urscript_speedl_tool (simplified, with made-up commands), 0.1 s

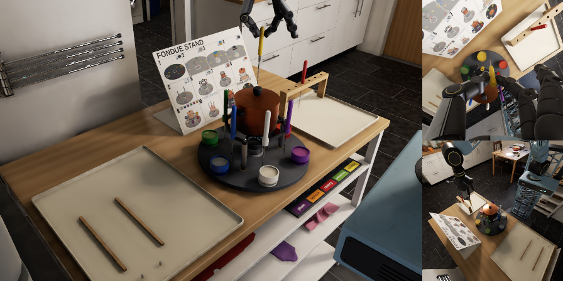R 158 366 1120, 6 100 1, 100 -6 2, 7, tips 0 -16 175, 30 95 176, 0 14 177, -30 95 176. Camera 727, 0 57 82, 100 0 0

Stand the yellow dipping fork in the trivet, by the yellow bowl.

speedl(in_tool([-0.175, -0.106, 0.022, 0.00, 0.03, -0.48]), a=5)
rq_move(255)
set_thumb([0.000, 0.000, 0.000])
set_index([0.000, 0.000, 0.000])
set_middle([0.000, 0.000, 0.000])
set_ring([0.000, 0.000, 0.000])
